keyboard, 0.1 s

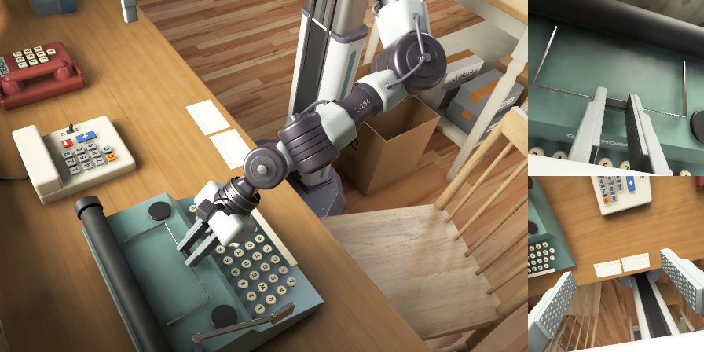R -234 431 774, 0 100 0, -54 0 84, 104. L -89 706 406, -60 71 -38, -54 0 84, 23. Camera 1598, 5 76 65, 100 -7 0

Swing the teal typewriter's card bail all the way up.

L> a1 r3 x23
